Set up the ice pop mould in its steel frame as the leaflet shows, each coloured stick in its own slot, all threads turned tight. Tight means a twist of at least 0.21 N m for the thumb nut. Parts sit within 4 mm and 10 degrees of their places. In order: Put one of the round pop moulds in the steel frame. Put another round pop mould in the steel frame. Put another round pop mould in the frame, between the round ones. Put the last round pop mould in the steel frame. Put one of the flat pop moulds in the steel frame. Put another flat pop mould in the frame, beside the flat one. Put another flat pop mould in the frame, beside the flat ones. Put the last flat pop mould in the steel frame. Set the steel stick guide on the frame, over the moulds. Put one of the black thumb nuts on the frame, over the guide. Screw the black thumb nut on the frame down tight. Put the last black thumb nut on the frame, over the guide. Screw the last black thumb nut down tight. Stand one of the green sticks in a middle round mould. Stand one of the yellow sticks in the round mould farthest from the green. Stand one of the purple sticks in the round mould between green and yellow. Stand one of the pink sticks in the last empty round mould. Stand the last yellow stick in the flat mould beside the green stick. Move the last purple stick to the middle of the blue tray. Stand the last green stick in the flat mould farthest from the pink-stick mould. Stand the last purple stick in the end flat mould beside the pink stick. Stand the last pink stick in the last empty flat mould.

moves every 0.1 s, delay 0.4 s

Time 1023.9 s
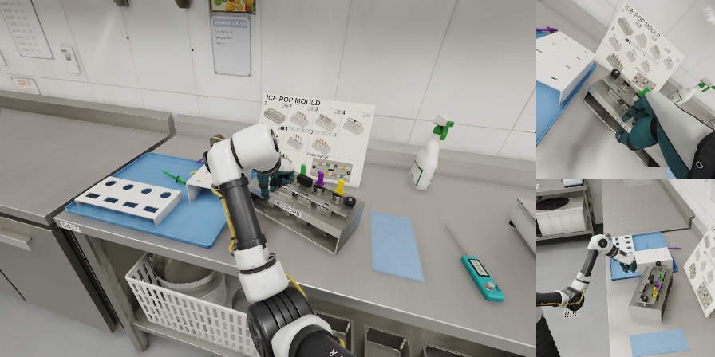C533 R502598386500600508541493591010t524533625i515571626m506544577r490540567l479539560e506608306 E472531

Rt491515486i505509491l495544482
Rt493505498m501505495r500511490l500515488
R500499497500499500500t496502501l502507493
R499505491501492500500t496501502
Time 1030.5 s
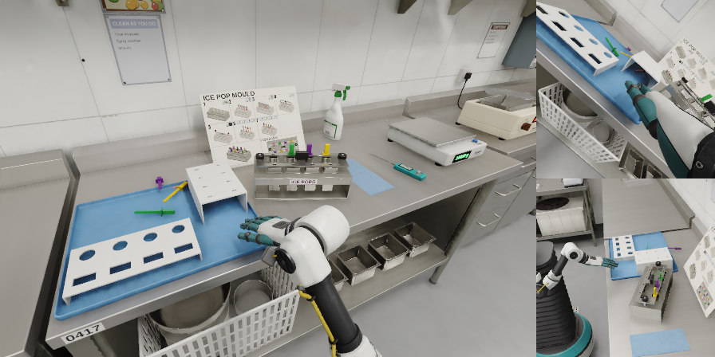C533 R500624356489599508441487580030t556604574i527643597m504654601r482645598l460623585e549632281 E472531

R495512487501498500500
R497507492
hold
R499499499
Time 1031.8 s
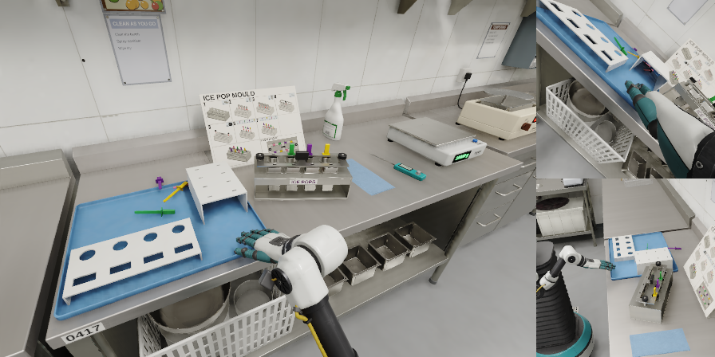C533 R499631350489599510439485578030t556604574i527643597m504654601r482645598l460623585e546635271 E472531

R485505523504500502500
R484503524504500502500
R484502524503500502500
R484501524503500503500
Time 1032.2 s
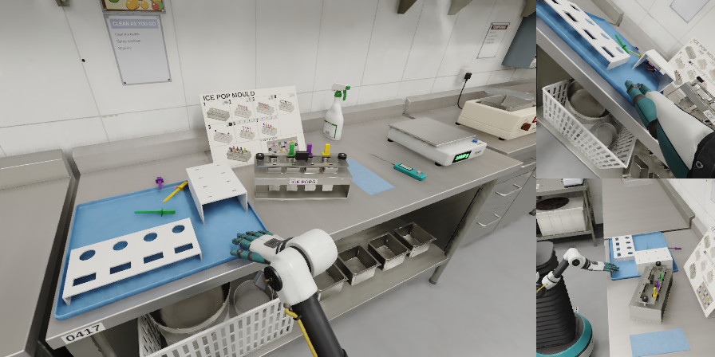C533 R494637357487599511439483577030t556604574i527643597m504654601r482645598l460623585e540636272 E472531

R485501524503500503500
R485501524503500502500
R485501524503500502500
R484501524503500502500
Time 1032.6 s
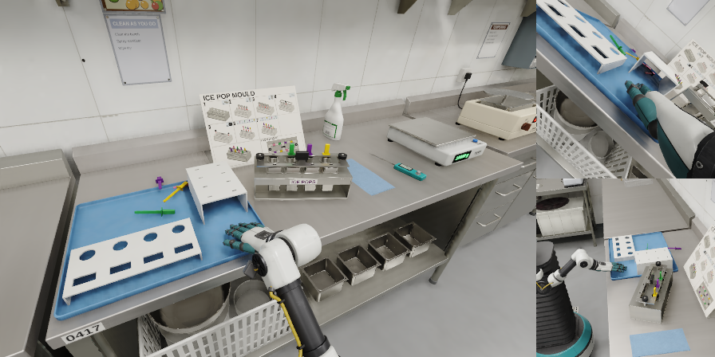C533 R488639367484598515439478576030t556604574i527643597m504654601r482645598l460623585e534634277 E472531

R485501524503501502500
R485500524503501502500
R485500524503500501500
R484500523502500501500
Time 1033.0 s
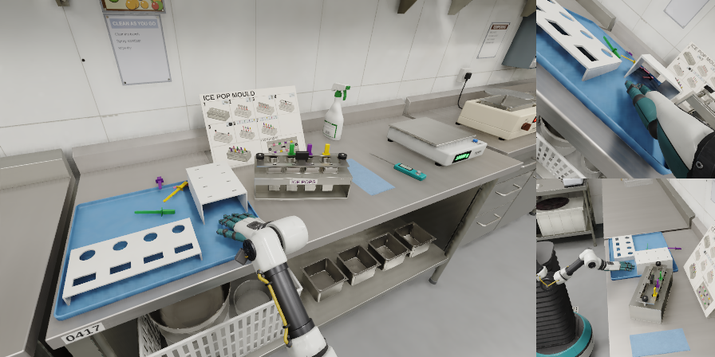C533 R481641378481596518440474575030t556604574i527643597m504654601r482645598l460623585e528631284 E472531

R485499522502500501500
R487499520502500501500
R489499518502500501500
R489499517
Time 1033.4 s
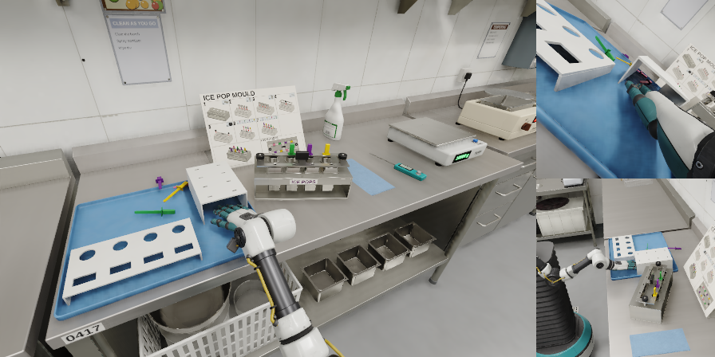C533 R475642389479595521440470575030t556604574i527643597m504654601r482645598l460623585e522627291 E472531

R489499516501500501500
R490498514
R492498512
R493498510
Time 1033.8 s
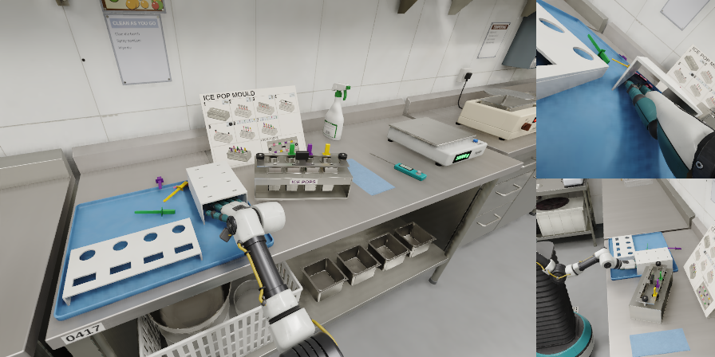C533 R470642398477595523441468574030t556604574i527643597m504654601r482645598l460623585e518621297 E472531

R494498508
R496498504
hold
hold
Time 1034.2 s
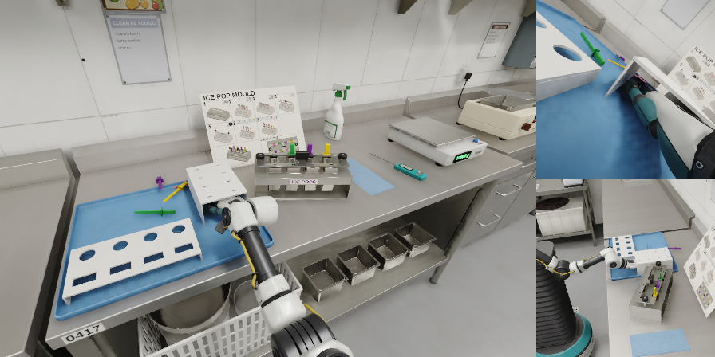C533 R466642404477594523441467574030t556604574i527643597m504654601r482645598l460623585e515616301 E472531

R500498498
hold
hold
hold
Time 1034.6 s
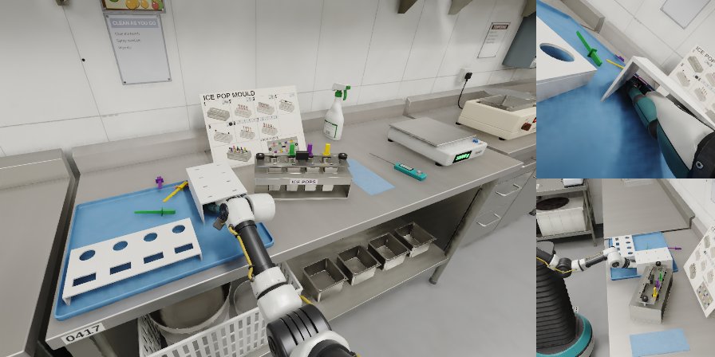C533 R465642406477594523441467574030t556604574i527643597m504654601r482645598l460623585e514615303 E472531

R499501499
R499503499
R500504499
R500503498
R500502498m501500500
R500500498m500499501
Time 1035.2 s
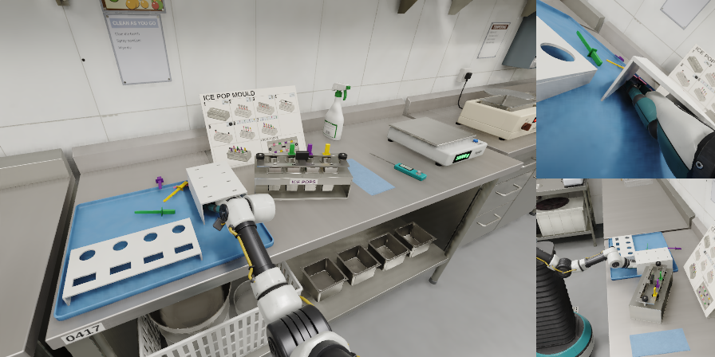C533 R465643406476594523441467574030t556604574i527643597m504654601r482645598l460623585e514615302 E472531

R503499493m500499501
R507499487
R509500483m500499501
R509499483m500499500
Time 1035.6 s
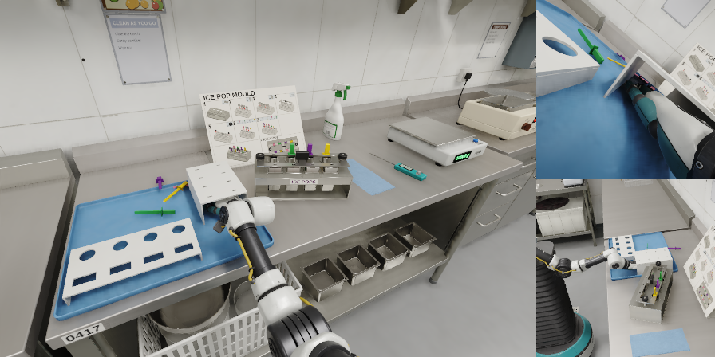C533 R465645406476594524441467574030t556604574i527643597m504655600r482645598l460623585e514616302 E472531

R509498483m501499500
R509498484499500499500m501501498
R509498483m500501497
R509498483499500499500m500501496
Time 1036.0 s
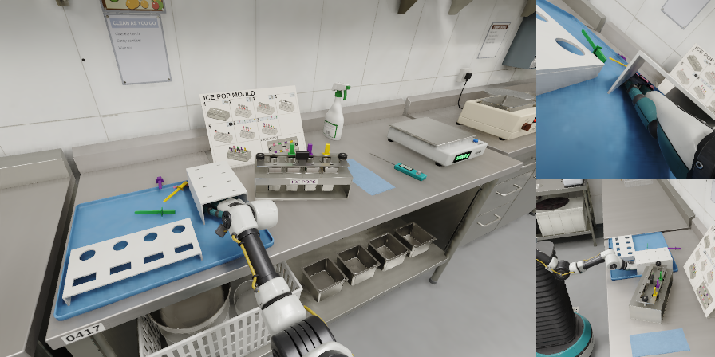C533 R468645401476594524441467574029t556604574i527643597m504653603r482645598l460623585e517621297 E472531

R509498483499500499500m500502495
R509497484499500499500m500502495
R509497484499500499500m500501499
R509497484498500499500m500498504
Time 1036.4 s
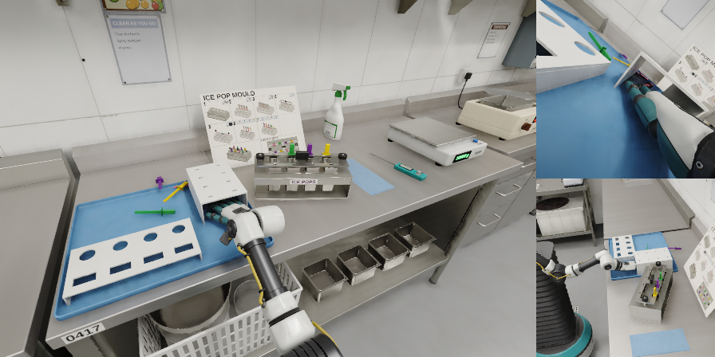C533 R471644395477594523441467574029t556604574i527643597m505652604r482645598l460623585e521625292 E472531

R509497483
R509496483499500499500m500499501
R509497483499500498500
R509497484
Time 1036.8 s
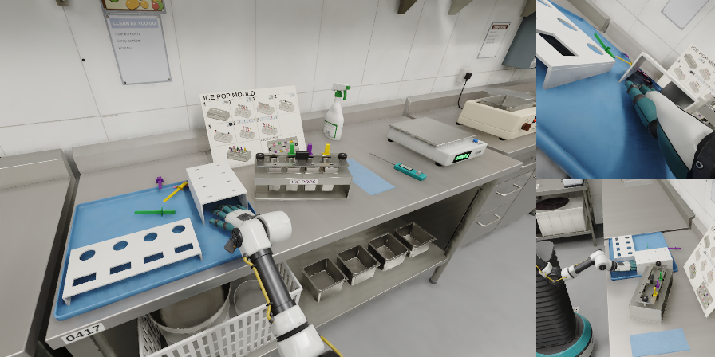C533 R475644388478595522441469574030t556604574i527643597m505654599r482645598l460623585e524629288 E472531

R508497484498500499500m500501500
R508496483498500499500
R509496483498500499500
R509497483498500498500
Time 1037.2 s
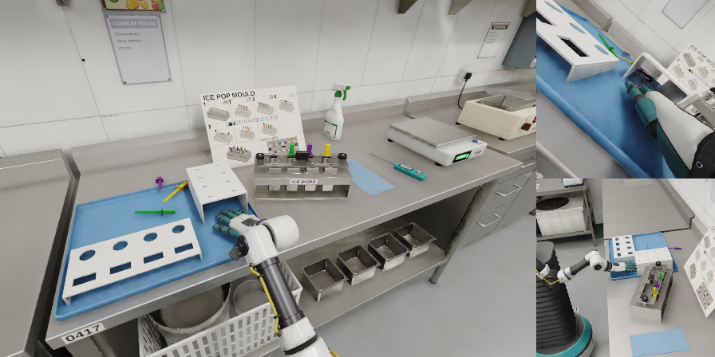C533 R479644382480596521440471575029t556604574i527643597m505653602r482645598l460623585e528631283 E472531

R509497484
R509497484499499499500
R509497484498499499500
R508497483498500498500
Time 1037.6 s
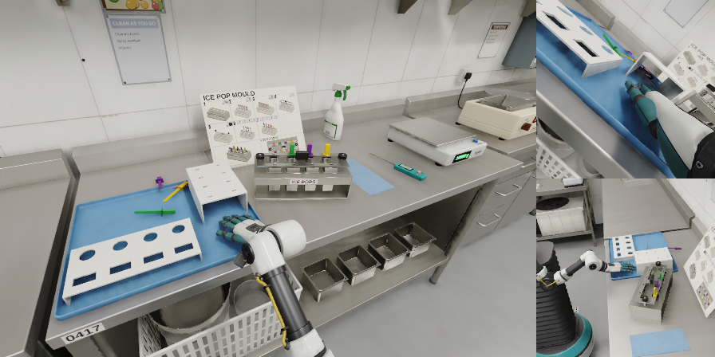C533 R483643375481597518440474576030t556604574i527643597m505654602r482645598l460623585e531633279 E472531

R508496483498500498500
R509496483498500499500
R509496484498500499500
R509497484498500498500
